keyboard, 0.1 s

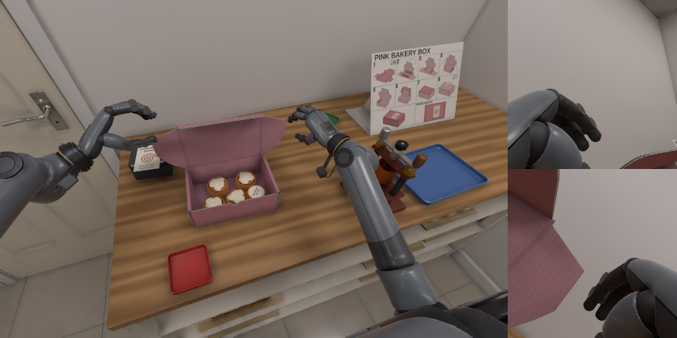R 131 443 582, -43 59 68, -32 -81 50, 36, tips 17 20 123, 26 73 124, 6 73 124, -15 73 121. L -235 326 429, 79 39 47, 2 75 -66, 36, tips 16 -21 124, 26 -73 124, 6 -74 124, -15 -73 121. Base. Head -17 47. Camera 1466, 0 73 68, 100 0 0

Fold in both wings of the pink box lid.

R> x1 L> a12 f2 k1 q1 j4
